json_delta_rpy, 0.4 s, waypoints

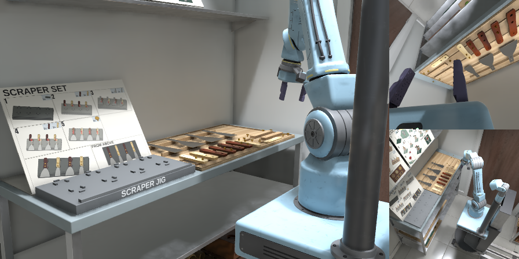R 370 -339 210, 19 2 -98, 44 89 10, 72. Base. Camera -248 843 363, 64 -74 -20, -76 -65 0

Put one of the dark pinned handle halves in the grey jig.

{"arm": {"position": {"x": 52.3, "y": 15.1, "z": -37.5}, "rotation": {"roll": 7.7, "pitch": -5.6, "yaw": -20.8}}}
